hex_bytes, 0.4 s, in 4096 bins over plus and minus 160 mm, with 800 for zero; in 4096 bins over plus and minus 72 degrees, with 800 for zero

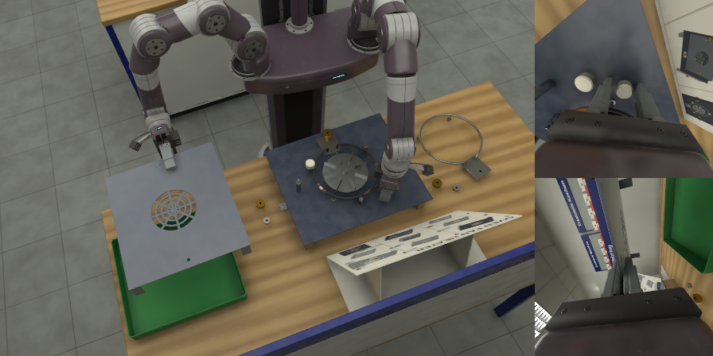R -342 1059 671, 33 -6 -94, 2 100 -5, 8. L 263 1195 648, 0 100 0, -34 0 -94, 42. Base. Camera 1277, -6 86 51, 100 7 0

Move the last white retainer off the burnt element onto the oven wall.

800802805800800800FFF7F880770E8008008008E7800800800
